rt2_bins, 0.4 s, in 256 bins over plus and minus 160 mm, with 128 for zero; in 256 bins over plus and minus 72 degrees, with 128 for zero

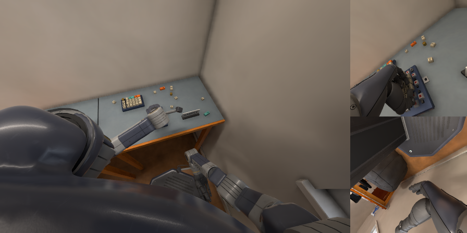R 108 -149 656, -73 -62 27, -19 -19 -96, 96, tips 15 -12 123, 21 106 124, 4 106 125, -13 107 122, -28 104 102. L 405 238 829, 5 4 -100, -75 -65 -6, 5, tips 18 -31 107, 18 -59 109, 7 -44 67, -10 -41 59, -21 -41 54. Base. Camera 96 24 1439, 49 18 -86, 34 -94 0

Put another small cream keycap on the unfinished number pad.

0 128 128 128 128 128 128 0 128 128 128 128 128 128 128 128 128 128 128 128 128 128 128 128 128 128 128 128 128 231 128 133 130 127 121 130 128 128 128 128 129 128 128 128 128 128 128 128
